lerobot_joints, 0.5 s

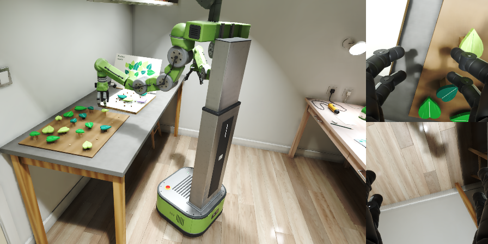R joints 36 -20 88 48 113 156 64, 410 -430 135, 0 1 -100, 97 24 0, 126, tips 18 -74 147, 18 74 147, -18 74 147, -18 -74 147. L joints 17 23 35 52 127 140 63, 587 352 73, 1 -1 -100, -69 72 -1, 58, tips 19 37 146, 18 -37 147, -18 -37 146, -18 37 146. Torso joints 687. Base. Camera -693 1171 714, 53 -72 -45, -77 -63 10
{"right_j1.pos": 35.6, "right_j2.pos": -20.2, "right_j3.pos": 88.4, "right_j4.pos": 47.7, "right_j5.pos": 113.0, "right_j6.pos": 156.4, "right_j7.pos": 63.6, "right_grip.pos": 100, "right_thumb_x.pos": 18.4, "right_thumb_y.pos": -73.8, "right_thumb_z.pos": 146.7, "right_index_x.pos": 18.4, "right_index_y.pos": 73.7, "right_index_z.pos": 146.7, "right_middle_x.pos": -18.4, "right_middle_y.pos": 73.7, "right_middle_z.pos": 146.7, "right_ring_x.pos": -18.4, "right_ring_y.pos": -73.7, "right_ring_z.pos": 146.7, "left_j1.pos": 17.2, "left_j2.pos": 22.9, "left_j3.pos": 34.8, "left_j4.pos": 51.6, "left_j5.pos": 126.5, "left_j6.pos": 139.9, "left_j7.pos": 62.8, "left_grip.pos": 46, "left_thumb_x.pos": 18.9, "left_thumb_y.pos": 37.1, "left_thumb_z.pos": 146.3, "left_index_x.pos": 18.4, "left_index_y.pos": -36.7, "left_index_z.pos": 146.8, "left_middle_x.pos": -18.4, "left_middle_y.pos": -37.0, "left_middle_z.pos": 146.4, "left_ring_x.pos": -18.4, "left_ring_y.pos": 36.9, "left_ring_z.pos": 146.2, "t1.pos": 687.2, "forward.pos": 0.0, "left.pos": 0.0, "turn_left.pos": 0.0}

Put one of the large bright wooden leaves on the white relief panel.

{"right_j1.pos": 35.5, "right_j2.pos": -20.2, "right_j3.pos": 87.5, "right_j4.pos": 48.4, "right_j5.pos": 113.4, "right_j6.pos": 155.9, "right_j7.pos": 64.1, "right_grip.pos": 100, "right_thumb_x.pos": 18.4, "right_thumb_y.pos": -73.8, "right_thumb_z.pos": 146.7, "right_index_x.pos": 18.4, "right_index_y.pos": 73.6, "right_index_z.pos": 146.7, "right_middle_x.pos": -18.4, "right_middle_y.pos": 73.6, "right_middle_z.pos": 146.7, "right_ring_x.pos": -18.4, "right_ring_y.pos": -73.6, "right_ring_z.pos": 146.7, "left_j1.pos": 20.9, "left_j2.pos": 22.5, "left_j3.pos": 35.3, "left_j4.pos": 50.9, "left_j5.pos": 126.9, "left_j6.pos": 139.1, "left_j7.pos": 63.8, "left_grip.pos": 46, "left_thumb_x.pos": 18.9, "left_thumb_y.pos": 37.3, "left_thumb_z.pos": 146.4, "left_index_x.pos": 18.4, "left_index_y.pos": -36.7, "left_index_z.pos": 146.7, "left_middle_x.pos": -18.4, "left_middle_y.pos": -37.3, "left_middle_z.pos": 146.4, "left_ring_x.pos": -18.4, "left_ring_y.pos": 37.2, "left_ring_z.pos": 146.2, "t1.pos": 690.6, "forward.pos": -0.1, "left.pos": 0.0, "turn_left.pos": 0.0}
